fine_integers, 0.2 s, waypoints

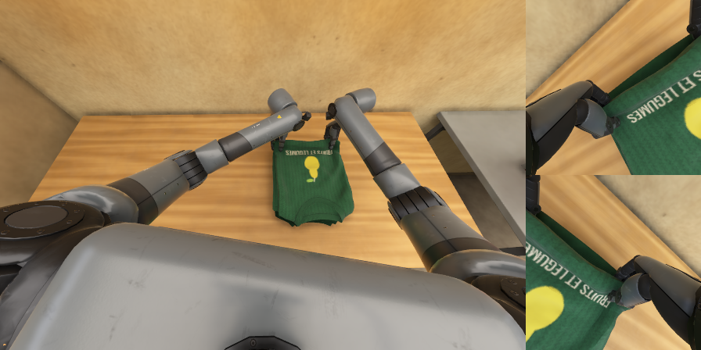R 608 -200 93, -49 -9 -87, 85 17 -49, 2, tips 14 45 123, 25 62 125, 6 65 124, -14 57 119. L 568 6 90, -50 -9 -86, -85 -17 50, 2, tips 17 -43 121, 25 -61 125, 6 -61 126, -13 -54 122. Base. Head 9 62. Camera 113 10 691, 46 7 -88, 16 -99 0
60793,-20036,9272,-17520,-21257,5535,225,1446,4495,12308,2490,6238,12469,560,6503,12408,-1350,5705,11944,56777,627,8978,20818,-17171,-4721,186,1736,-4254,12141,2476,-6109,12533,560,-6072,12564,-1315,-5369,12176,0,0,0,1561,10826

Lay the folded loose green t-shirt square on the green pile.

60874,-20053,9223,-17522,-21278,5529,0,2266,8226,10014,2319,3956,11515,560,5246,11949,-1369,5614,11864,56867,653,8963,20805,-17157,-4719,0,2258,-7387,10372,2282,-3572,11424,560,-4677,11926,-1325,-5277,12061,17,0,10,1564,10770
